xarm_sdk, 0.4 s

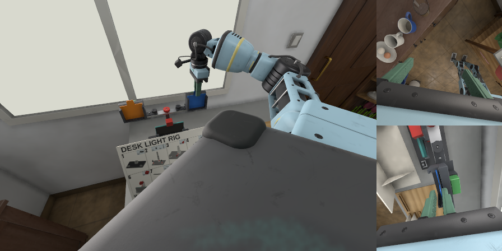R 423 -521 1121, 2 -1 -100, 84 -55 2, 14. L 347 479 1215, 0 0 -100, 0 -100 0, 110. Base. Head -49 43. Camera 77 -62 1441, 48 -55 -68, -75 -66 0
right.set_servo_cartesian([422.9, -520.6, 1120.8, 178.7, -0.2, 56.7])
right.set_gripper_position(107)
left.set_servo_cartesian([347.0, 478.6, 1214.8, -179.9, -0.1, 0.1])
left.set_gripper_position(850)
base.move(0.0, 0.0, 0.0)
head.move(-48.7, 43.1)

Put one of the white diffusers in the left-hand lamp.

right.set_servo_cartesian([377.0, -539.5, 1146.9, 178.8, -0.2, 56.8])
left.set_servo_cartesian([347.0, 478.5, 1215.0, -179.9, -0.1, 0.1])
head.move(-48.7, 43.0)
